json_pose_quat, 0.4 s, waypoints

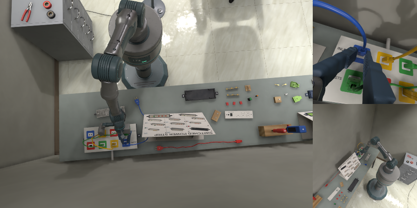R 703 -162 80, 64 -3 -76, -3 -100 1, 20. Base. Camera 652 56 1307, -14 2 -99, 11 99 1
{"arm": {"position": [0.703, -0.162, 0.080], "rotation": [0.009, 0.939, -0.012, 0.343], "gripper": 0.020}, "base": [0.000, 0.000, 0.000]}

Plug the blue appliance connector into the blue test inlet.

{"arm": {"position": [0.702, -0.161, 0.065], "rotation": [0.008, 0.938, -0.012, 0.347], "gripper": 0.012}}
